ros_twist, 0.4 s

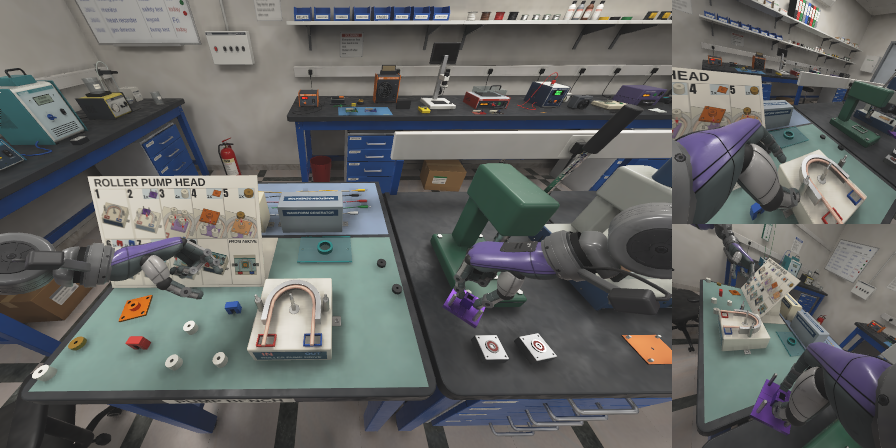R 350 -239 184, -10 10 -99, 71 71 0, 4, tips 15 32 124, 16 59 125, 7 44 63, -10 42 57. L 385 243 185, -18 -68 -71, -97 25 0, 25, tips 15 -19 124, 15 -75 126, 6 -44 74, -10 -40 66. Base. Head 0 41. Camera 139 -3 545, 75 0 -66, 0 -100 0

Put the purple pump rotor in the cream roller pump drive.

right_twist: {linear: {x: 0.000, y: 0.000, z: 0.000}, angular: {x: 0.00, y: 0.00, z: 0.00}}
right_gripper: {position: 0.000}
right_thumb: {thumb_x: 0.004, thumb_y: 0.002, thumb_z: 0.000}
right_index: {index_x: -0.002, index_y: 0.000, index_z: 0.002}
right_middle: {middle_x: 0.000, middle_y: 0.002, middle_z: 0.000}
right_ring: {ring_x: 0.000, ring_y: 0.002, ring_z: -0.002}
left_twist: {linear: {x: 0.000, y: 0.000, z: 0.000}, angular: {x: 0.00, y: 0.00, z: 0.00}}
left_gripper: {position: 0.025}
left_thumb: {thumb_x: 0.000, thumb_y: 0.000, thumb_z: 0.000}
left_index: {index_x: 0.000, index_y: 0.000, index_z: 0.000}
left_middle: {middle_x: 0.000, middle_y: 0.000, middle_z: 0.000}
left_ring: {ring_x: 0.000, ring_y: 0.000, ring_z: 0.000}
cmd_vel: {linear: {x: -0.156, y: 0.125}, angular: {z: 0.004}}
head: {pan: 0.00, tilt: 0.00}
